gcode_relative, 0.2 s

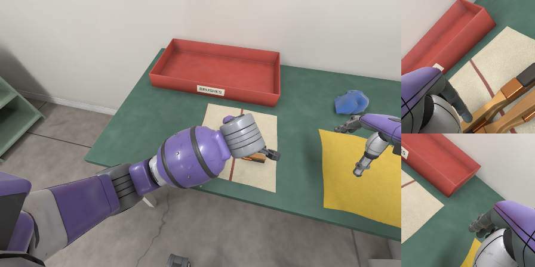R 433 -272 183, 0 0 -100, 99 14 0, 96, tips 15 -12 123, 21 106 124, 4 106 125, -13 107 122. L 442 6 77, 0 15 -99, -100 -1 0, 10, tips 15 -29 125, 15 -65 126, 6 -44 74, -10 -40 66. Base. Head 15 55. Camera 137 18 548, 55 15 -82, 26 -97 0

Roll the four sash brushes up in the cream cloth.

T2 G91 G1 X-9.4 Y27.9 Z6.9 A-3.8 B-0.3 C-0.1 S10.1
